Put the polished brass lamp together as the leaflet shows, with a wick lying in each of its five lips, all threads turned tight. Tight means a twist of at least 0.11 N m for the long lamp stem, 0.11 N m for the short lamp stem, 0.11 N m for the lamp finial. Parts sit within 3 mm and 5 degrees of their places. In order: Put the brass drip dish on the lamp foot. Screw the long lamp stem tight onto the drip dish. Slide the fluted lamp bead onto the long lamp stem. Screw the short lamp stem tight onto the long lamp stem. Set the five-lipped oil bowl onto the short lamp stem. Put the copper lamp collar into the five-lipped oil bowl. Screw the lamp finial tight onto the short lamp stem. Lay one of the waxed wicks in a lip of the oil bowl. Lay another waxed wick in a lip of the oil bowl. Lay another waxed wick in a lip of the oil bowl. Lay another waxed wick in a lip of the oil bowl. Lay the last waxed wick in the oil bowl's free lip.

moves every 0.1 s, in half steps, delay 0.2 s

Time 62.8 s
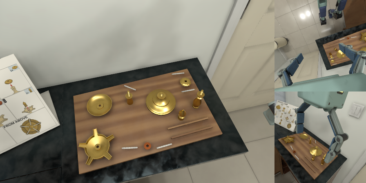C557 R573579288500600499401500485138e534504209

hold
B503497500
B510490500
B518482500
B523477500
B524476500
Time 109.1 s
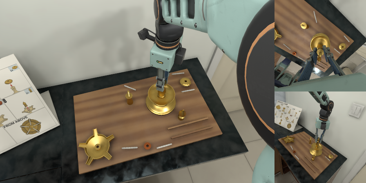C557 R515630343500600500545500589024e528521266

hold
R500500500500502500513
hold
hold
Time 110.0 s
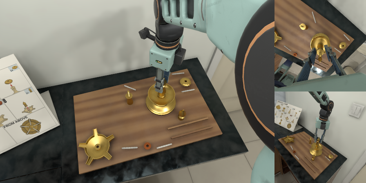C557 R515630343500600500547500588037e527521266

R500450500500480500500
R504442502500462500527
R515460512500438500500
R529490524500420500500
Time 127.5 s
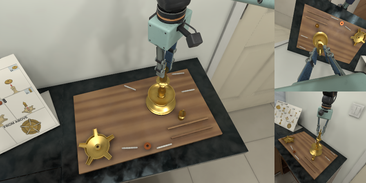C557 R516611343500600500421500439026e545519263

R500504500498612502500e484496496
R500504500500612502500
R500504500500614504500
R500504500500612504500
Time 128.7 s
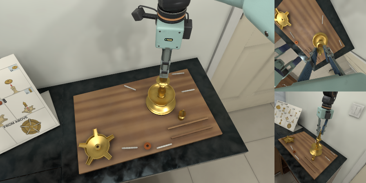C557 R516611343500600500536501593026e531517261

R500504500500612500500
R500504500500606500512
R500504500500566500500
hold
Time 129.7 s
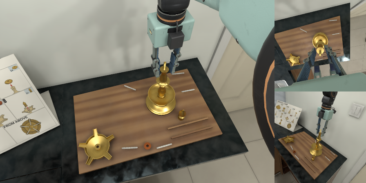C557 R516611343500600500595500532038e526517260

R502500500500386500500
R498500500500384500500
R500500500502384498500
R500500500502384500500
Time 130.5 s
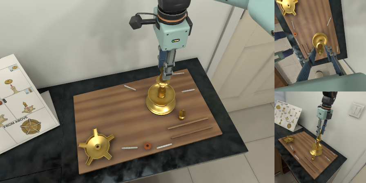C557 R516611343500600500460500592038e535517261

R500500500500384500500
R500500500500382500500
R498500500500382500500
R500502500500386498500
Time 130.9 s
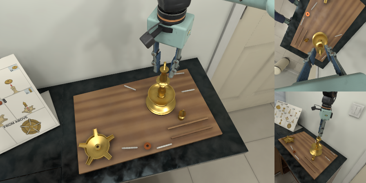C557 R516611343500600500401500514038e540518262

R500500500500384498500e527508507
R500500500500384500500
R502500500500386500500
R500500500500386500500
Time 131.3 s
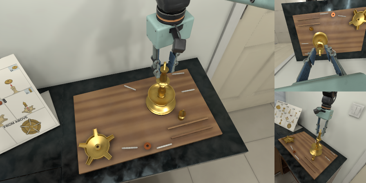C557 R516611343500600500427500432038e546519264

R498502500500384500500
R500502500502384500500e531514510
R500500498502382500500
R500500498500384498500
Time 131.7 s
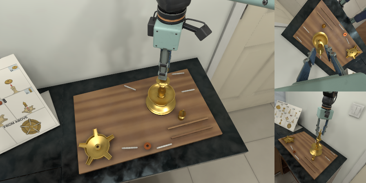C557 R516611343500600500496500400038e552522265

R500500500500386498500
R500500500500392500475
R500500500500434500500
R500500500500478500500
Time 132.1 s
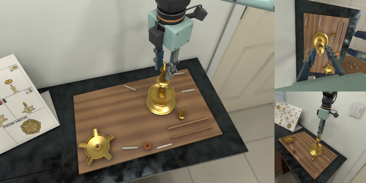C557 R516611343500600500574500433036e557525268

hold
hold
hold
hold
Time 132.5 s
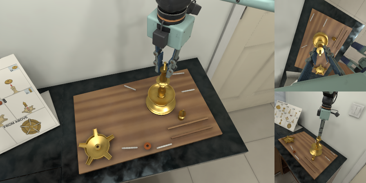C557 R516611343500600500580500440026e558525268

hold
R500500498500550500500e492494497
R500500500500600500500
R500500500500616500500
R500500500500618502500
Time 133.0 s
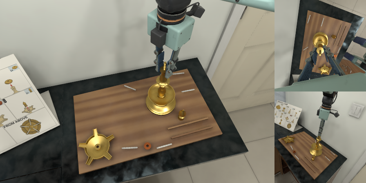C557 R516611343500600500554500416026e556524267

R500500500500616502500
R500500500498616500500
R500500500498616500500
R500500500498616500500e479492493
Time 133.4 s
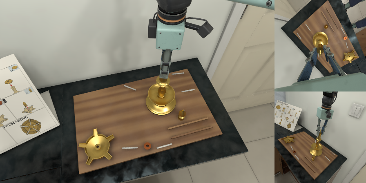C557 R516611343500600500467500406026e549520264

R500500500498616502500
R500500500498616502500
R500500500500616502500
R500500500500618502500
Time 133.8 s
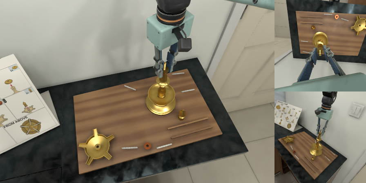C557 R516611343501600500406501466026e543519263

R500500500500616502500
R500500500500616502500
R500500500500616502500e487498494
R500500500502616502500
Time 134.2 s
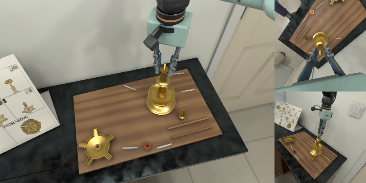C557 R516611343501600499421501562026e538517262

R500500500502618502500
R500500500502618502500
R500500500502616502500
R500500500502616502500
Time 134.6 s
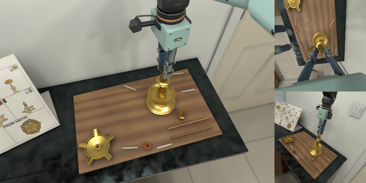C557 R516612343500600499499501600026e534517261

R500500500500616500500
R500500500500618500500
R500500500500616500500e486498496
R500500500500608500512
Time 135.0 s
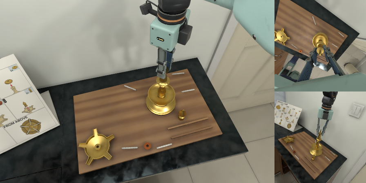C557 R516612343500600500577500564026e529517260

R500500500500568500500
R500500500500522500500
hold
hold
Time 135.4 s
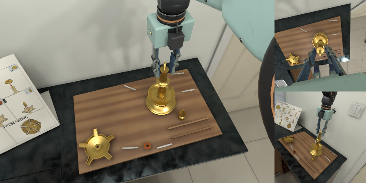C557 R516612343500600500596500527038e527516260

hold
R498500500500450500500
R500500500500400500500
R502500500500384498500
R500500500500382498500
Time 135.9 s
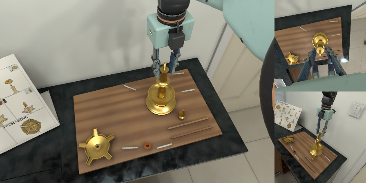C557 R516612343500600500586500551038e529516260

R500500500500384500500
R500500500500386500500
R500500500500382500500e526502505
R500500500500382500500
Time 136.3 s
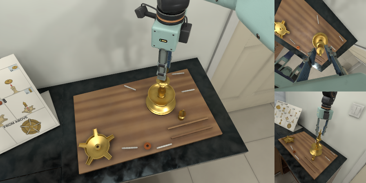C557 R516612343500600500514500599038e532517261

R502500500500384500500
R500502500500386500500
R498502500500384498500
R500500500500384500500
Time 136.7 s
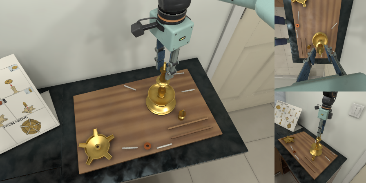C557 R516612343500600500431500573038e538517262

R500500500500384500500e530506506
R502500500502384500500
R500500500502384500500
R498500500500382498500
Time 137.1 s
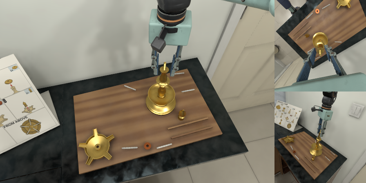C557 R516612343500600500400500493038e543518263

R500500500500386498500
R500500500500384500500
R500500498500384500500e533514510
R500502500500382500500
